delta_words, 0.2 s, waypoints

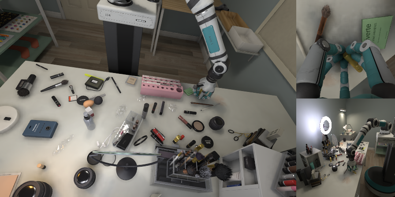R 432 649 541, 0 100 0, 49 0 87, 20, tips 0 -16 143, 14 -5 141, 14 13 143, -14 13 143, -14 -5 142. Base. Camera 661, 12 80 59, 99 -14 0

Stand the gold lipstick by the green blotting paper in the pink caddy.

R up 4 close 15t500500500i499501499m493498497r507498497l501500499
